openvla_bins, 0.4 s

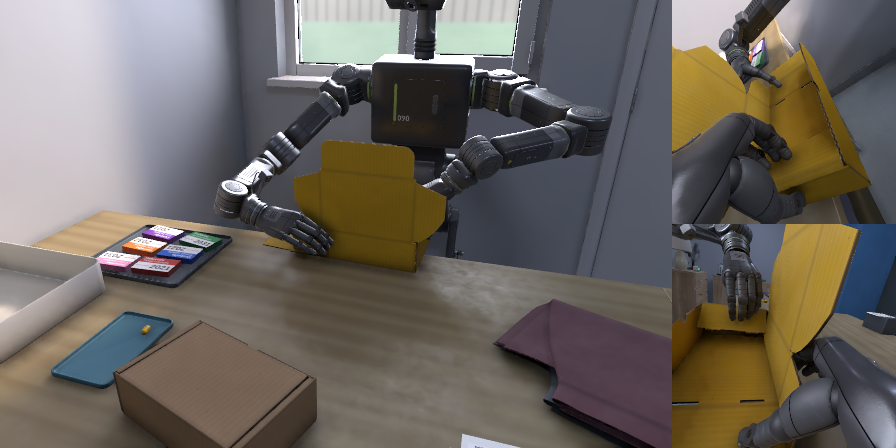R -52 47 1129, 64 66 40, 61 -12 -78, 88, tips 34 -3 124, 21 99 126, 4 100 125, -12 100 122, -28 100 105. L 183 18 1105, -11 92 37, 98 16 -11, 41, tips 16 -17 124, 21 -69 124, 4 -76 125, -12 -71 122, -28 -72 109. Base. Camera 1321, 0 -92 -40

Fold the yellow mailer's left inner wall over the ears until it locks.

128 128 128 128 128 128 254 128 128 128 128 128 128 128 128 128 128 128 128 128 128 128 127 139 127 130 151 122 58 127 125 128 128 130 128 128 129 128 128 129 128 128 129 128 128 128 128
